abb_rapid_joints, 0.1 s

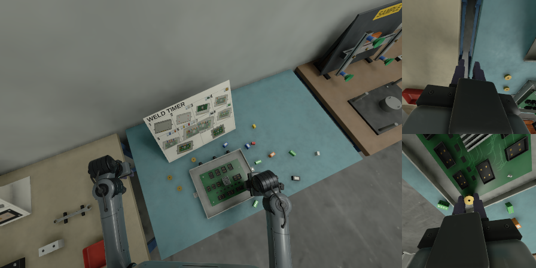R joints -26 -3 5 118 -28 -92 -73, 274 -230 901, 0 0 -100, 100 9 0, 22. L joints -18 -6 19 118 4 -99 -2, 301 349 936, 0 0 -100, 38 -93 0, 22. Torso joints 607. Base. Camera 216 2 1714, 36 1 -93, 3 -100 0
T_ROB_R: MoveAbsJ [-26.1,-2.9,4.7,117.7,-27.5,-91.6,-73.2], vmax, fine, tool0;
T_ROB_R: g_MoveTo 22.3;
T_ROB_L: MoveAbsJ [-18.1,-6.0,19.2,118.1,3.7,-99.1,-1.5], vmax, fine, tool0;
T_ROB_L: g_MoveTo 22.3;
Set_torso [607.1];
Set_base [0.0,0.0,0.0];

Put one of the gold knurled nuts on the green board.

T_ROB_R: MoveAbsJ [-26.1,-2.1,4.2,116.7,-27.4,-90.6,-72.6], vmax, fine, tool0;
T_ROB_R: g_MoveTo 12.5;
Set_base [0.2,-0.1,0.0];
